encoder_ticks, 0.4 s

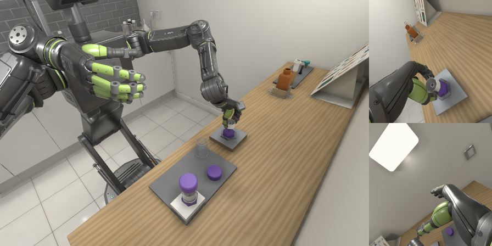R joints 83 49 -43 128 -131 80 -43, 498 -120 1314, 55 81 -22, 81 -58 -11, 96, tips 15 -12 123, 21 106 124, 4 106 125, -13 107 122, -28 104 102. L joints 102 23 -118 79 79 -96 134, 559 227 954, -1 0 -100, -17 -98 0, 36, tips 15 -20 124, 24 -71 125, 6 -71 125, -10 -40 65, -21 -39 59. Torso joints 436. Base. Camera 801 -327 1452, -51 57 -64, 78 63 -7
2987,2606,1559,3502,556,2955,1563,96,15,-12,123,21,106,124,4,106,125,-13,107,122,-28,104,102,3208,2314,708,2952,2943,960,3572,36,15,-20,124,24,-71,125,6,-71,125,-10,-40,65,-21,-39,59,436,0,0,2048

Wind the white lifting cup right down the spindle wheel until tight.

2989,2604,1559,3499,557,2956,1562,96,15,-12,123,21,106,124,4,106,125,-13,107,122,-28,104,102,3261,2475,665,3173,2751,1245,3200,20,16,-33,122,23,-64,125,6,-65,124,-10,-40,61,-20,-39,54,435,0,0,2048
